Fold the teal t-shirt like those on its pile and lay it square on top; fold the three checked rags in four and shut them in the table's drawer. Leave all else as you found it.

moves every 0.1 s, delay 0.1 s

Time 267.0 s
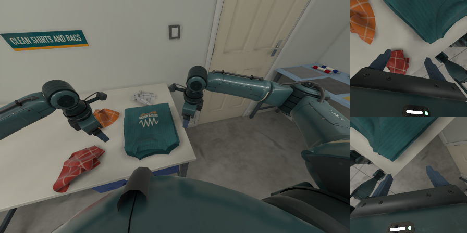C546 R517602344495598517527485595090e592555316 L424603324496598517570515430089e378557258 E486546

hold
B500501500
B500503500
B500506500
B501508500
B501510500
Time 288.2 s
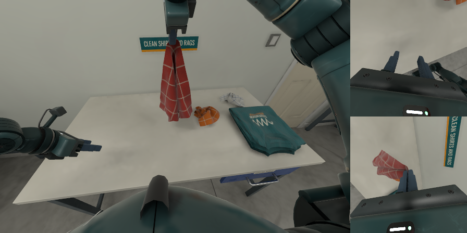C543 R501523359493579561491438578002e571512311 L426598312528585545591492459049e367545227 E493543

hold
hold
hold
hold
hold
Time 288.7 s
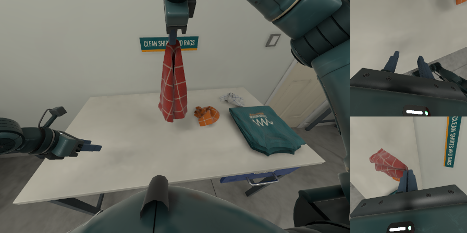C543 R501523359493579561491438578002e571512311 L426598312528585545591492459049e367545227 E493543

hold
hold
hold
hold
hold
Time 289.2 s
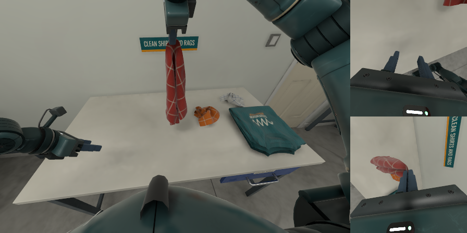C543 R501523359493579561491438578002e571512311 L426598312528585545591492459049e367545227 E493543

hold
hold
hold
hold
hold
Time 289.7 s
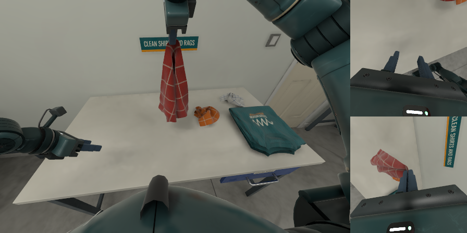C543 R501523359493579561491438578002e571512311 L426598312528585545591492459049e367545227 E493543

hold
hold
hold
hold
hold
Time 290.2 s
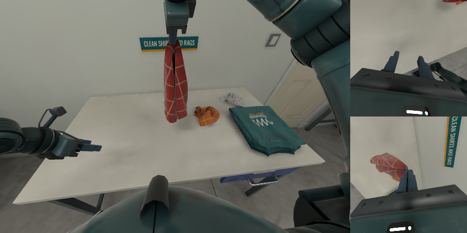C543 R501523359493579561491438578002e571512311 L426598312528585545591492459049e367545227 E493543

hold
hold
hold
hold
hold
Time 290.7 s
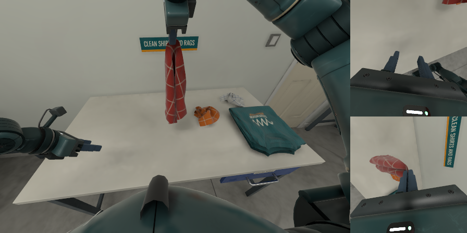C543 R501523359493579561491438578002e571512311 L426598312528585545591492459049e367545227 E493543

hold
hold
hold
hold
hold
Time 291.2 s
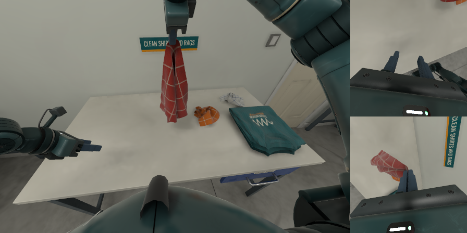C543 R501523359493579561491438578002e571512311 L426598312528585545591492459049e367545227 E493543

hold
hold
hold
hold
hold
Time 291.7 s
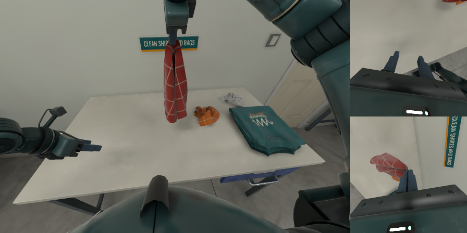C543 R501523359493579561491438578002e571512311 L426598312528585545591492459049e367545227 E493543

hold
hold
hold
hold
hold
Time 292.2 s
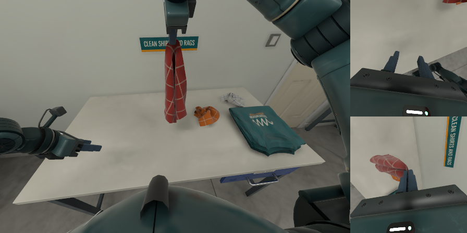C543 R501523359493579561491438578002e571512311 L426598312528585545591492459049e367545227 E493543

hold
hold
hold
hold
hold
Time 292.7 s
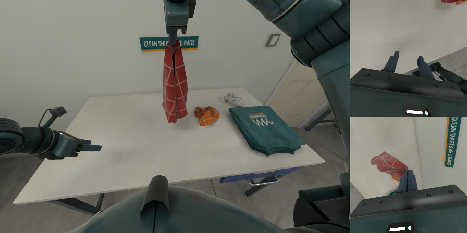C543 R501523359493579561491438578002e571512311 L426598312528585545591492459049e367545227 E493543

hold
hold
R500501500500498500500 L502501501501501499500
R500503499499496500500 L504501502502502498500
R500505499499493499500 L506502503503503498500
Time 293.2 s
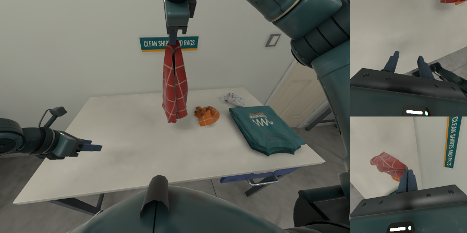C543 R501523359492579561489438578002e571512311 L426598313529584546590492458049e367545227 E493543

R500507499499491499500 L508503504505505497503
R499508499499490499500 L509503504505506496500
R500509499499489499500 L509503504506506496500
R500508498499488499500 L510503504506506496500
R500508498498489499500 L510503504506506497500
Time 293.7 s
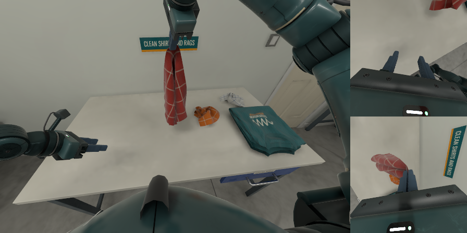C543 R501527358483580557474440576002e575516312 L431600315538578550585491448052e367546227 E493543

R500508498498489499500 L510503505506506496500
R500509498499489499500 L510503505505506496503
R500509498499489499500 L510503504505506496500
R500508498499489500500 L510502504506506496500
R500509498498489499500 L509503504506506496500
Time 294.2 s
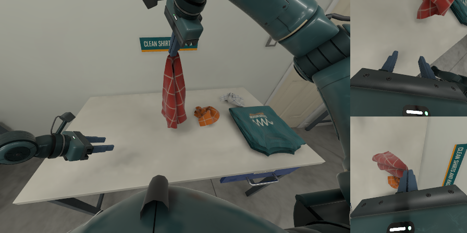C543 R501532357473582550458443571002e579521312 L436601317549570552578491438055e367548228 E493543

R500508498498488499500 L510503504506506496500
R500508498499489499500e507504499 L510503504506506496500
R501508498499489499500 L510503504506506496503
R501508498499489499500 L509503504506506496500
R501509498498489499500 L509502504506506496500
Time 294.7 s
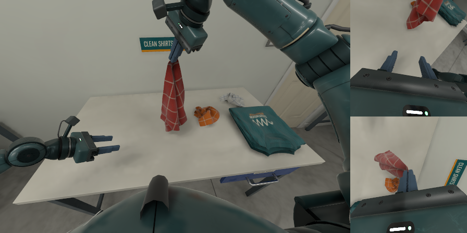C543 R501536356466584543445445563002e583524312 L441603319559561553571493430058e367550230 E493543

R500509498498489499500 L510502504505506496500
R500508498499489499500 L510502504506506497500
R500508498499488499500 L509503504506506497500
R501508497499489499500 L509503503506506496500
R501508498499490499500 L509503503505505496500
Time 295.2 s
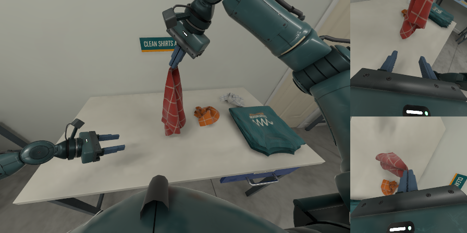C543 R501541355459586531431448550002e584529312 L446605321569550552561497421058e368555233 E493543

R501508498499490499500 L508502503505505497500
R501506499499492500500 L506501503504504498500
R501504498499495500500 L505501502503503498500
R500502499499497500500
hold
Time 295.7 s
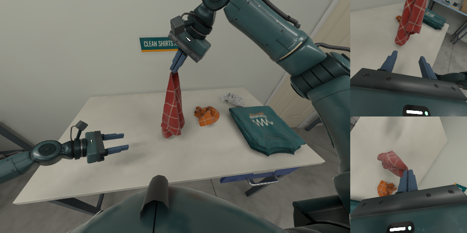C543 R502544354456586524424450541002e585532313 L450606323575543550555500417058e369560235 E493543

hold
hold
hold
hold
hold
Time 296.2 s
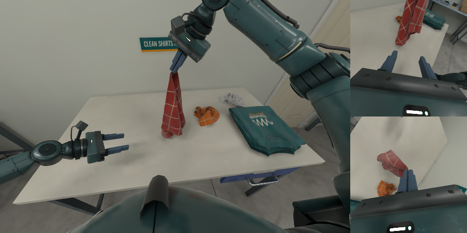C543 R501544354456586523424450541002e585532313 L450606323575543550555500417058e369560235 E493543

hold
hold
hold
hold
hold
